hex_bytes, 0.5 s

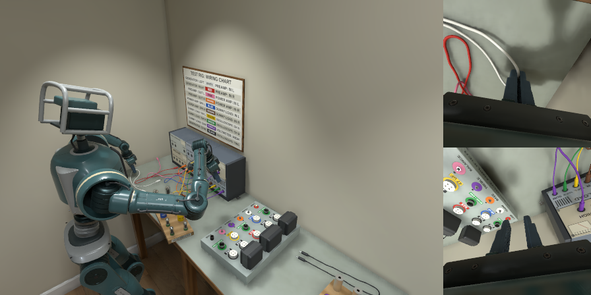R -39 718 1112, 33 93 17, -47 1 88, 25. L -621 949 1582, 15 98 11, -58 0 82, 3. Base. Camera 1779, -1 44 90, 100 2 0

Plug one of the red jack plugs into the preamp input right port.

800800800800800800C6D7FC8007E6800800800D23800800800
